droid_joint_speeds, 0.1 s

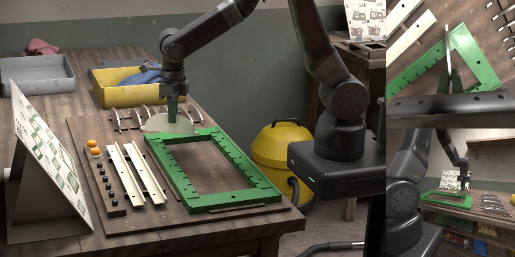R joints 10 35 87 0 58 22, 525 -151 971, 0 0 -100, -53 -85 0, 6. Torso joints 469. Base. Camera 968 1551 1625, -26 -89 -36, -96 28 0

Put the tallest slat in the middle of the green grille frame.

[-0.36, -0.19, 0.39, -0.03, -0.21, -0.34, 1.00, 0.000, 0.000, 0.000, 0.00]
